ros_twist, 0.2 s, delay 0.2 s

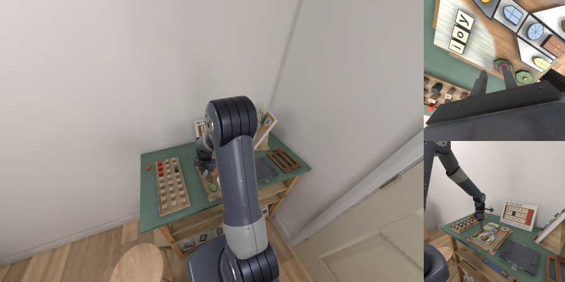R 471 -9 57, 0 -1 -100, -70 -72 0, 35. Base. Camera 20 124 701, 71 -27 -65, -35 -94 0

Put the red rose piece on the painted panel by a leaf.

twist: {linear: {x: 0.101, y: 0.156, z: 0.012}, angular: {x: 0.00, y: 0.00, z: 0.38}}
gripper: {position: 0.038}
cmd_vel: {linear: {x: 0.000, y: 0.000}, angular: {z: 0.00}}
